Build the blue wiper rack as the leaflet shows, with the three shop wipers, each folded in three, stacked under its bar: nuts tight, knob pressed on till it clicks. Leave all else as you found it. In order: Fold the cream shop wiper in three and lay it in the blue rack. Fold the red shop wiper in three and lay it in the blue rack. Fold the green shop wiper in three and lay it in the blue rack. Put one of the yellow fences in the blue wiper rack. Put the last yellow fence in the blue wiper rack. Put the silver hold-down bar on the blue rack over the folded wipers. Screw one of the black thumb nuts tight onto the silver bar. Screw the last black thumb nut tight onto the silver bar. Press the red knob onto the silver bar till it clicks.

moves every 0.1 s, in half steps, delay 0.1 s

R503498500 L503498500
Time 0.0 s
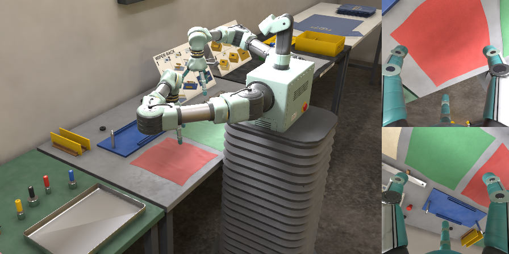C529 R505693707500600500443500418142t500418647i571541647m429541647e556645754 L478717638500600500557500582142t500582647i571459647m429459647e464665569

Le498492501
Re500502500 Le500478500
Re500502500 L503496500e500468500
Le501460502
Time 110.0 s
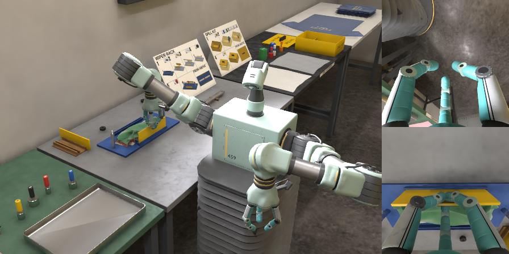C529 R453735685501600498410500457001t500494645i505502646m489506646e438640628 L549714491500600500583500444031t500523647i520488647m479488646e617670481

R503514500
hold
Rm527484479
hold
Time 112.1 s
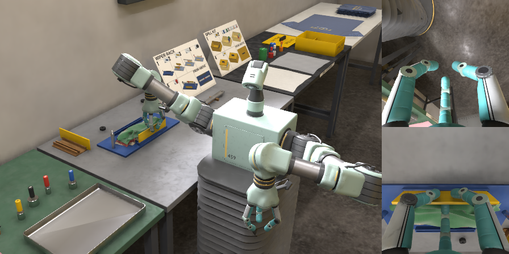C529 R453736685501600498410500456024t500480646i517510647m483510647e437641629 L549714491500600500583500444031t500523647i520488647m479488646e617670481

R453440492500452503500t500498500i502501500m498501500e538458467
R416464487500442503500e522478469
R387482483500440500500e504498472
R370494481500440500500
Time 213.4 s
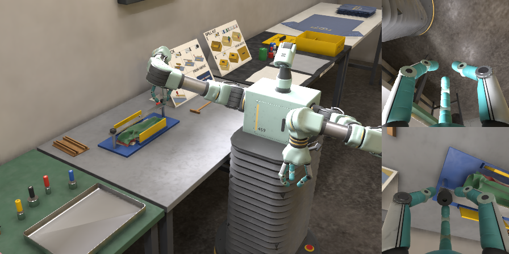C529 R462724734500600500439500421040t500472646i524514646m476514646e465661665 L586714546500600500583500444031t500523647i520488647m479488646e653670535

R503498500500368500500
R503496500500370500500
R503496500502370499500
R502496499501368502500
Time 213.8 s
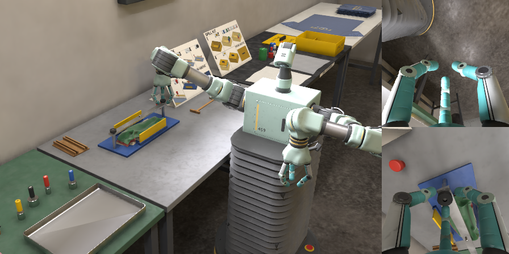C529 R462724734500600499517499402040t500472646i524514646m476514646e471647668 L586714546500600500583500444031t500523647i520488647m479488646e653670535

R502498499501368502500
R501496502500368500500
R502496503500368500500t500501500i499499500m502499500
R501498502500368500500t500504500i497498500m504497500
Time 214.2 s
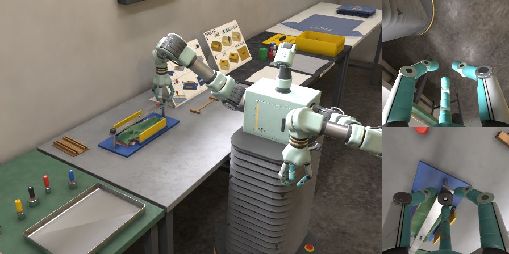C529 R462724734500600500585500448040t500472646i524514646m476514646e480634674 L586714546500600500583500444031t500523647i520488647m479488646e653670535

R503498500501370502500
R503498500501406502500t500504500m504497500e532472526
R503496500500450500500t500504500i497498500m504498500
Rt500504500e492506489
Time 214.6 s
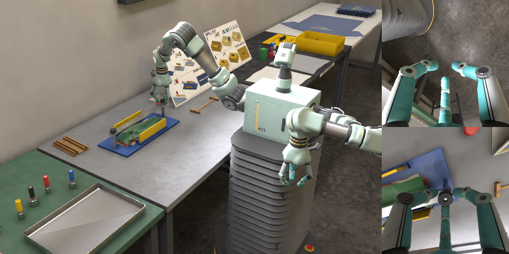C529 R462724735500600500599500516032t500476646i521513646m480512646e489625684 L586714546500600500583500444031t500523647i520488647m479488646e653670535

R500498500500502500500i497498500
R501498502500542500500t500503499i496497499m505497498
R503498500500590500500t500507497i490494495m511493495
R503498500500624500500t500506497m510494495
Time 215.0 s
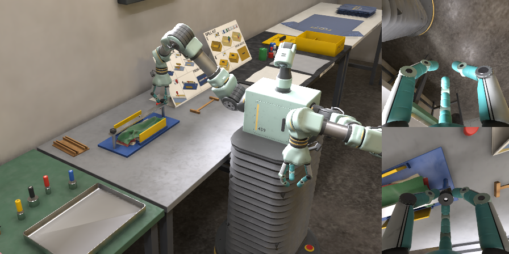C529 R462724734500600500600500505026t500479646i520511646m483511646e488626682 L586714546500600500583500444031t500523647i520488647m479488646e653670535

R500498500500634500500t500507497i489496495m510493495e450558448
R501498502500636500500t500508496i489496495m510493494
R501498502501638502500t500509496i487495494m511492494
R503498500501640502500t500510495i485494493m512491492
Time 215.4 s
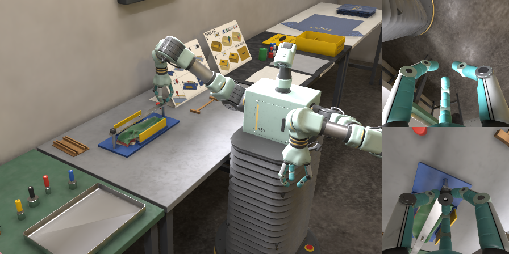C529 R462724734500600500570500429024t500480645i519510645m485510646e478637673 L586714546500600500583500444031t500523647i520488647m479488646e653670535

R503496500500640500500t500512495i483493492m514489491
R503496500498640501500m515489491
R503496500498642501500t500513494
R503496500500642500500
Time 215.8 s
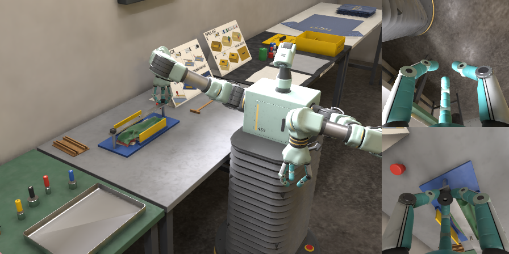C529 R462724734500600500488500401023t500480645i518509645m485509645e469652667 L586714546500600500583500444031t500523647i520488647m479488646e653670535

R503496500500640500500e469578491
R503496500500640500500
R504496499498640501500i485493493m514490492
R504498499498640501500
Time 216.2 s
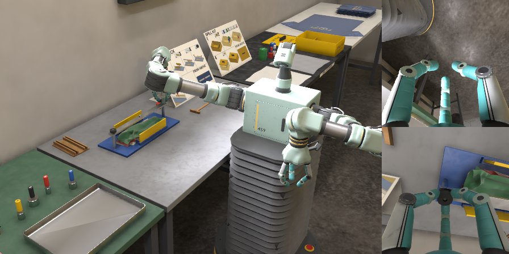C529 R462724735500600501415501447023t500480645i517510645m484509645e463666665 L586714546500600500583500444031t500523647i520488647m479488646e653670535

R504496499498640501500
R502496499500642500500t500512495i487493494
R502498499500642500500
R502498499498640501500
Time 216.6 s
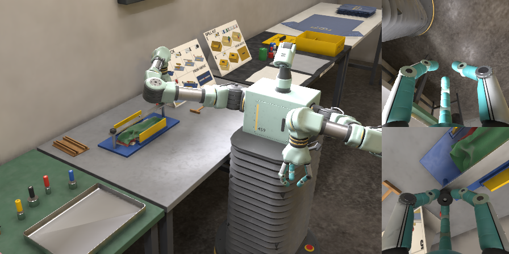C529 R462724735501600500406500533023t500480645i517510645m483509646e459680667 L586714546500600500583500444031t500523647i520488647m479488646e653670535

R503496498500640503500t500511495i488493494m514491492
R502498499498640501500t500510495i489493494
R502498499498640501500t500509496m513491493
R502498499498638501500i490493494e495530511
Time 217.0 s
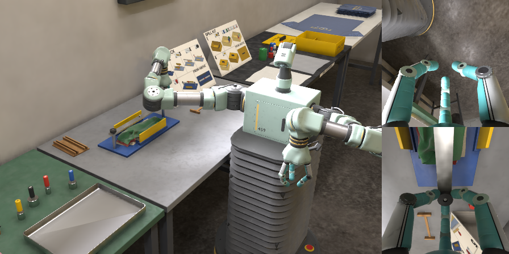C529 R462724735500600500467500594023t500481645i517510645m483510646e457692671 L586714546500600500583500444031t500523647i520488647m479488646e653670535

R502498499500638500500i489493494e498516501
R502498499500636500500e499504496
R502498499498634501500
R502496499498608501500t500505498i494496497m507495496
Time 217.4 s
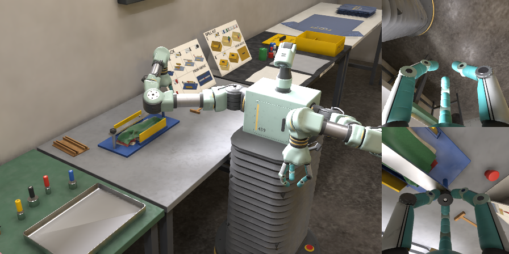C529 R462724735500600501551499586023t500481645i518510645m483510646e457696673 L586714546500600500583500444031t500523647i520488647m479488646e653670535

R502496499498562501500t500499500i499500500m500499500
Rt500498500i501501500m498500500
Rt500497500i502501500m497501500
Rt500496500i503501500m497501500
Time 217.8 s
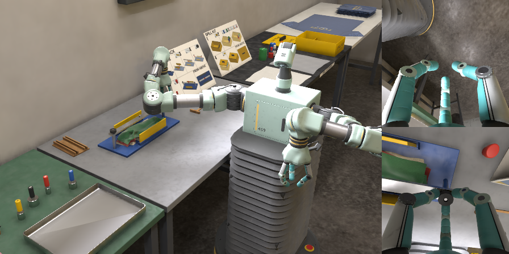C529 R462724734500600500579500561026t500479645i519511646m482511646e456697674 L586714546500600500583500444031t500523647i520488647m479488646e653670535

Rt500495500i504502500m494502500
Rt500495501i504502500m495502500
Rm496502500
R503498500500474500500t500498501i502501501e501488487
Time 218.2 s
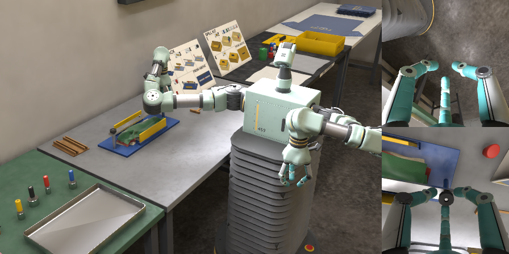C529 R462724734500600500579500561037t500474646i523513646m477513646e456697674 L586714546500600500583500444031t500523647i520488647m479488646e653670535

R503498500500428500500e502470476
R503498500500388500500t500499500e505444466
R503496500501370502500
R502496503501366502500
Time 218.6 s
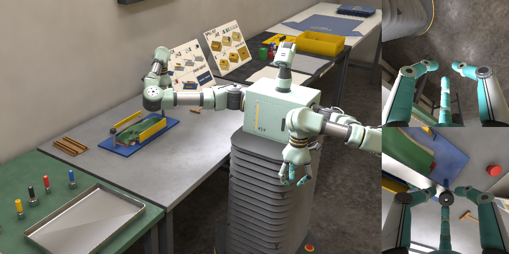C529 R462724734500600499542500591040t500472646i525514647m476514646e457692671 L586714546500600500583500444031t500523647i520488647m479488646e653670535

R502496503501366502500e511440475
R501498502502366499500
R501498502502366499500
R503496500500366500500
